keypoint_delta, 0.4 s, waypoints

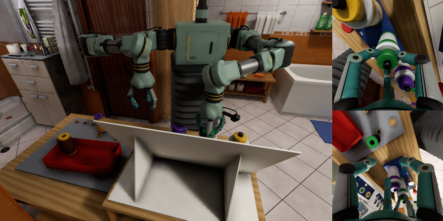R -96 378 625, 0 100 0, 96 0 27, 61, tips 0 -38 146, 34 20 147, -34 19 147. L 160 440 507, 1 100 0, -29 1 -96, 38, tips 0 25 145, 24 -12 145, -25 -15 146. Base. Camera 626, -1 55 83, 100 2 0

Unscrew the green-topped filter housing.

R499500501497500498505499500t500500500i500499500m500500500 L497498503546500527451501475t500475487i464513477m531522478 B500500500
